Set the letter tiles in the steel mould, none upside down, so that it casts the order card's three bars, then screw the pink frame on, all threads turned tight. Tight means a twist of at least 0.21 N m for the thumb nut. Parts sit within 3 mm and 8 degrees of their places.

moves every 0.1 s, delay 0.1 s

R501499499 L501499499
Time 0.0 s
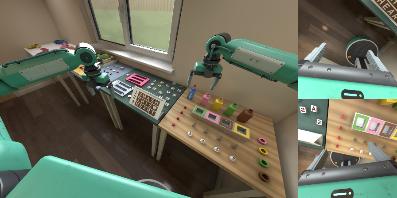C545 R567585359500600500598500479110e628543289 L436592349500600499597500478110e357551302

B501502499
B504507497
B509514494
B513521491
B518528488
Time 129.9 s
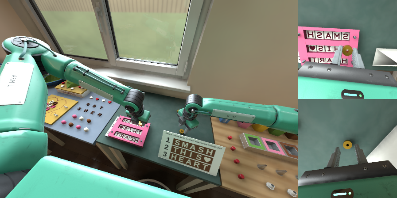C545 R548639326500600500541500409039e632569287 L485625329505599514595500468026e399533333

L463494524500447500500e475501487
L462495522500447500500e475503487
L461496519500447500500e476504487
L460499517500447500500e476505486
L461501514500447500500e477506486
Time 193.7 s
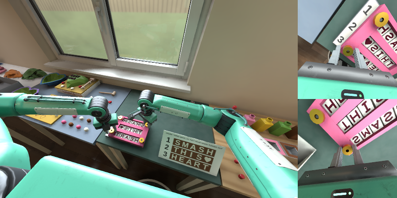C545 R495636331500600501438500578027e585594309 L444638321500600500593500536036e356560301

R500501498500549500500 L501499499500452499480
R500501498500525500500 L500499498500475500500
R500501498500508500500 L500499498
hold
R501500497500500500510
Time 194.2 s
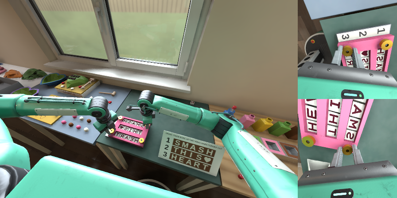C545 R494637331500600500488500599026e583600307 L444638321500600500561500579026e355561301

hold
hold
hold
R500499499500487500500 L500499498500513500500
R500499500500464500500 L500499498500537501500e501496503
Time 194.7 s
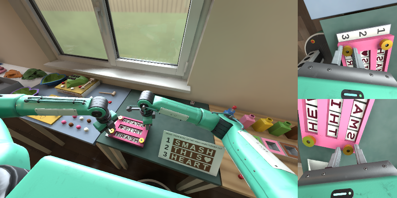C545 R494637331500600500487500599036e583600307 L444638321500600500562500579026e355561301

R501499500500447500500 L500499498500555501500
R501499499499441501500 L500499498500561501500
R501498498499439501500e504491503 L500499497500562501500e501496502
R501498499500439501500e503485505 L500499497500562501500
R500499499500439500500 L499499497500562501500
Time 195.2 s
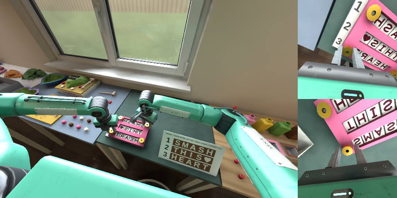C545 R494637331500600500411500545036e585593309 L444638321501600500600499494026e356560301

R500498499500439500500 L499499497500563501500
R500499498500439501500 L499499497501563502500e503497503
R501499499500439501500 L499499498501562502500
R501499499500439501500 L499499498500562502500
R500499499500439500500 L499499498500563501500e502495502
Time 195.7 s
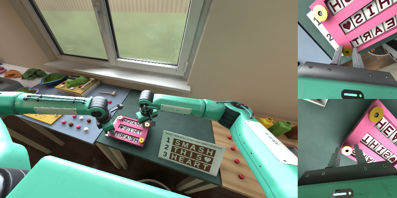C545 R494637331500600500419500442036e586585311 L444638321501600500541500409026e356558301

R500499499500439500500 L499499498501563501500
R500498499499439501500 L499499498501563502500
R500498499499439501500 L499499498501562502500
R501499499500440501500 L499499498501562501500e503496502
R500499499500439500500 L499499498501562501500
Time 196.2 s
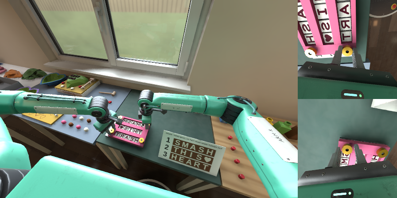C545 R494636331500600500514500401036e586578313 L444638321500600500438500422026e356557302

R501499499500439500500 L499499498501563501500
R500499499500439500500 L499499499500563501500
R501499499500439501500 L499499499500563501500e503494503
R500498499500439501500 L500499499501562501500
R501499499500440500500 L500499499501562501500
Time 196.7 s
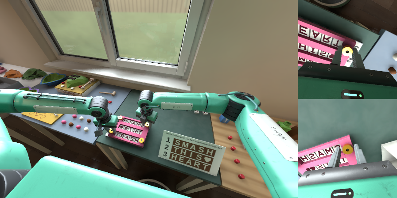C545 R494637331500600500594500467036e586574314 L444638321501600500402501519026e357556302

R500500499500439500500 L500499499501562501500
R501499499500439500500 L500499498501562501500e502496502
R501498499500452500500 L500499498501549501500
R501499498500476500500 L500499498500525501500
R500499498500493500500 L500499498500507501500
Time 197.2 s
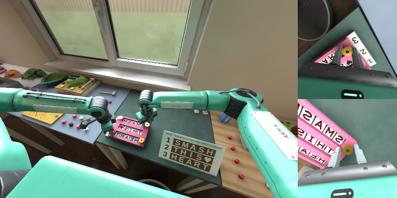C545 R495636331500600500581500558036e586570314 L444638321501600500461500592026e357554302

hold
hold
R501499499500500500480 L500499498500500501510
hold
hold
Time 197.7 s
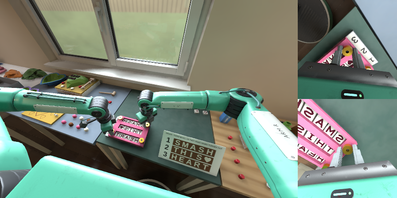C545 R495636331500600500580500560027e586570314 L444638321500600500463500593036e357554303

hold
R499499498500513500500 L501499499501486500500
R499500498500537500500 L501499499500463500500
R499500498500554500500 L500499499500446499500e501501500
R499500498500560500500 L500499499500440499500
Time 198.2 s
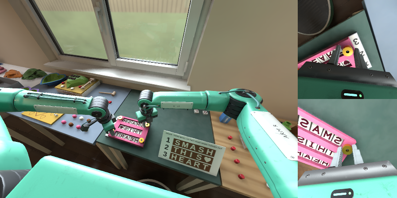C545 R495636331500600500595500531027e586570314 L444638321500600500435500576036e357554303

R499500498500561500500 L500499499500439499500
R499500498501562500500 L500499499500439500500
R499500498501562500500 L500499499500439500500e502501502
R499500498500562500500e500513498 L501499499500439500500
R499500498500561501500 L501499499500439499500
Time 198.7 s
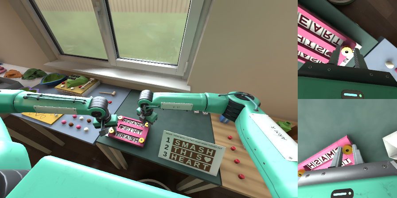C545 R495637331501600500572500431027e586574314 L443638321500600500403500477036e357556302

R499500498500561500500 L501499499500439499500
R499500498500562500500 L500499499500439500500
R499500498501562500500 L500499499500440500500e502501502
R499500498501562500500 L500499499500439500500
R499500498501561500500 L501499499500439499500
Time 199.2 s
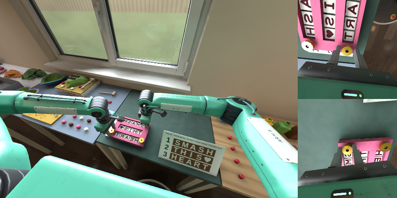C545 R495636331501600500472500404027e586579313 L444638321500600500475500403036e356557302

R499500498501561500500 L501499499500439499500
R499500498501561500500 L500499499500439499500e501501500
R499500498501562500500 L500499499500439499500
R499500498500562500500e498519495 L501499499500439499500
R499500498500562500500 L501499498499439500500
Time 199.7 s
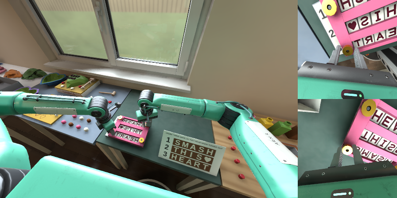C545 R495636331500600500402500481027e586585311 L444637321500600500575500433036e356558301

R500500498500561500500 L501499499499439500500
R500501498500561500500 L500500499500439499500
R500501498500561499500 L500499499501440499500e499502499
R500501498500562499500 L500499498500440500500
R500501497500562500500 L501499499500439500500
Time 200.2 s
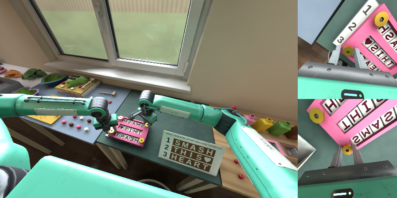C545 R495637331500600500437500578027e585594309 L444638321500600500594500535036e356561301

R500501497500549500500 L501500499500452499480
R500501497500525500500 L501499499500475499500e500499501
hold
hold
R500501497500500500510
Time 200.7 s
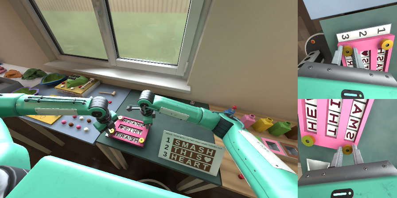C545 R495637331500600500487500599027e583599307 L444638321500600500561500579026e356561301

hold
R500500498
hold
R501499499500488500500 L500499498500513500500
R501499499500465500500 L500499498500536501500
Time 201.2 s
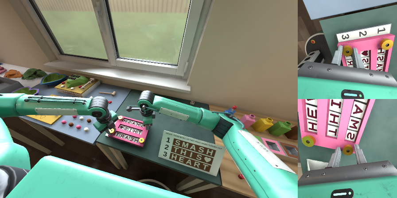C545 R494637331500600500486500599037e583599307 L444638321500600500563500578026e356561301

R501499499500447500500 L500499498500554501500
R500498499500441501500 L500499498500561501500e501497502
R500498499499441501500 L500499498500562501500
R501498499500441500500 L500499498500562501500
R501499499500440500500e501491504 L499499498500562501500e501496502
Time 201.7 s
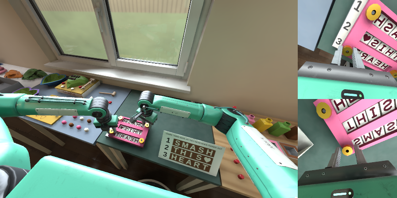C545 R494638331500600500411500546037e585592309 L444639321500600500600500493026e356561301

R501499499500440501500 L499499498501562501500
R500499499500440501500 L499499498501562501500
R500498499500440500500 L499499498501562501500e502495502
R500499498500440500500 L499499498501562502500
R500499499500440501500 L499499498501562502500
